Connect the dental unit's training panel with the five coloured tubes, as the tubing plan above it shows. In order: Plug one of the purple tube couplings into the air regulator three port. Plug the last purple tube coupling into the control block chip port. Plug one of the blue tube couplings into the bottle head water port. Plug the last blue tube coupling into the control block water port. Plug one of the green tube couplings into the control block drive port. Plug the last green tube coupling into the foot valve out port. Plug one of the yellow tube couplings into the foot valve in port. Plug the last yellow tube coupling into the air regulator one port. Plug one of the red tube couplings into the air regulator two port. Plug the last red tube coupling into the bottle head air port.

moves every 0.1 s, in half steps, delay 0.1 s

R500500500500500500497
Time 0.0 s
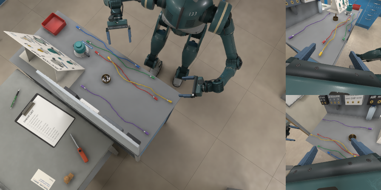C573 R476834431511557419401510494110e456857526 L567862373413547515524514596110e656872417

R499500489500506500500
R500498475502514501496
R500496462501522503500
R500498454501528503500e460434468
R501498452502532501495e466450443
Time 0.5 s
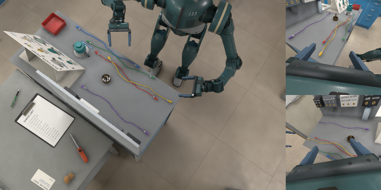C573 R476834424498559419401509509103e450847522 L567862373413547515524514596110e656872417

R498496455502534501500e479478417
R500494456501534503496e492500396
R503496457501534503500e503510387
R505496459501534503495e511506388
R505496464502534501500e514492397
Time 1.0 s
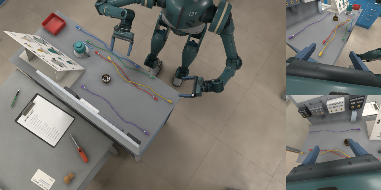C573 R476833412471560425409508541089e448845495 L567862373413548515524514596110e656872417

R507496466504536501495e514480406
R506496468504536501500e518472413
R510498470504534499493e517456421
R514500471506534500500e504416436
R511500472507534498491e502384448
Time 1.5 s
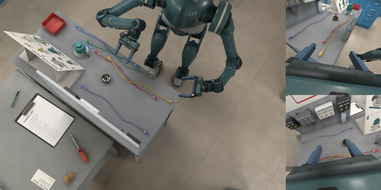C573 R478832404449562441427505569077e451833473 L567862373413547515524514596110e656872417

R510502470510534495500e506384456
R509508465511532491486e522406452 Le500502500
R510512457515528486500e530432453
R509514452518522483487e533452456
R508512456516518484500e531464464
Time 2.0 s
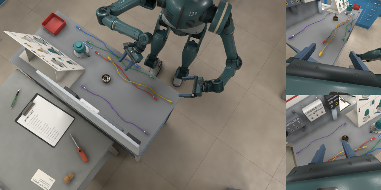C573 R481835393442574465450502586046e457810460 L567862373413547515524514596110e656872417

R507510466511512487500e523476476
R504504482
R502500494
R500500500500500500500
hold
hold
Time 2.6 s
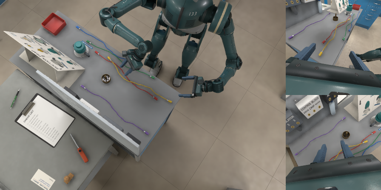C573 R482836388445579472455500589046e461807456 L567862373413547515524514596110e656872417

R500500500 L498500499501500498500
L496500501504498495500
L493500502509496492500
L491500501512496489500
L489502501514494483500
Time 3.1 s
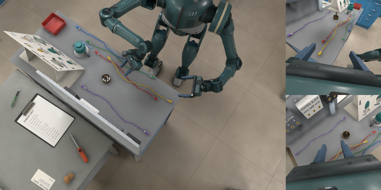C573 R482836388445579472455500589046e461807456 L566862373416551516522507597110e655871415

L487502500516490478500
L485502499519486475500
L488500498520482471500
L489500494519476468500e486468464
L492500491517470466500e489462463
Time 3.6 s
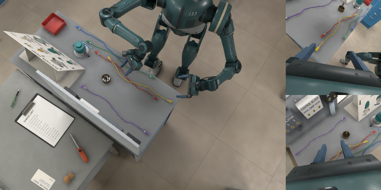C573 R482836388445579472455500589046e461807456 L562863373428568514506486599110e651865406

L496498486516464463500e488458460
L500494481514458464500e485456462
L506492477512452464500e485452462
L511490474509446465500e486448464
L516486470504442468500e488446467
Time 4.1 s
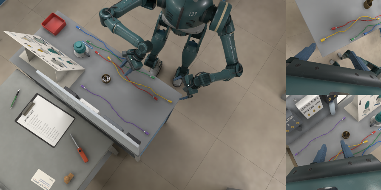C573 R482836388445579472455500589046e461807456 L563861368452588499460479589110e647852396

L522480465497438470500e489442469
L526474460493434475500e492440472
L528468459490432480500e493442477
L532464460484432484500e492446480
L534460461481432487500e495444484
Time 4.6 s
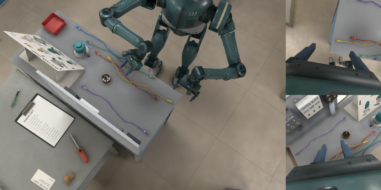C573 R482836388445579472455500589046e461807456 L570854357482594472413498550110e645837389

L535458463480434491500e496444486
L535458465478440497500e501448490
L533458469475446498500e498458493
L531458474477450501500e497460495
L528462480478456503500e503460497
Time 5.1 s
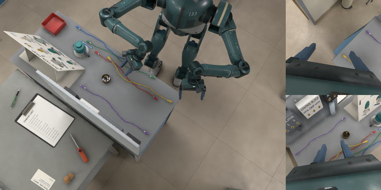C573 R482836388445579472455500589046e461807456 L579843348507586450400505496110e644823386

L525468481480464504500e503472499
L520472485484472503500e503478499
L514478490487480502500e499480502
L510486495491488501500e498488499
L503492497496494501500
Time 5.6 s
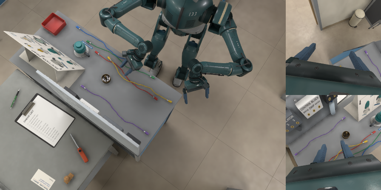C573 R481835388445579472455500589046e460807456 L584836345517579441404500472110e645817386

hold
hold
hold
B501500499
B507496490
B518489473
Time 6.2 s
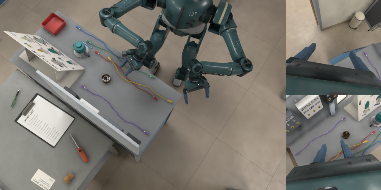C573 R480835389445579473456500590046e459807456 L582836344517579441404500472110e642817385

B530481455
B537476444
B539474441
B535477447
B527483459
